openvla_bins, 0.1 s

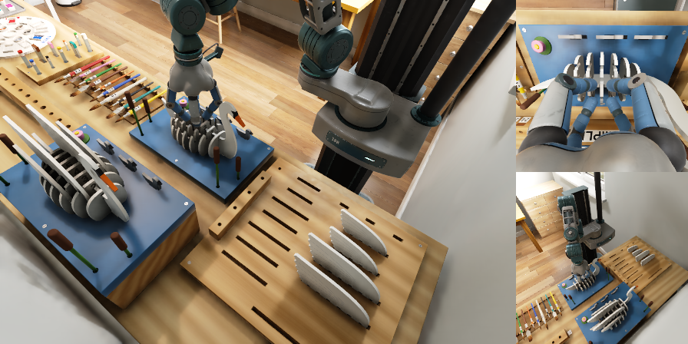R -161 -150 752, -7 60 79, 16 79 -59, 30, tips 0 -24 157, 24 0 156, 0 25 157, -25 0 157. Base. Camera 1491, 7 -60 -80

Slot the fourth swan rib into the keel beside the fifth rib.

135 120 120 128 128 128 49 128 128 128 128 128 128 128 128 128 128 128 128 128 128 128
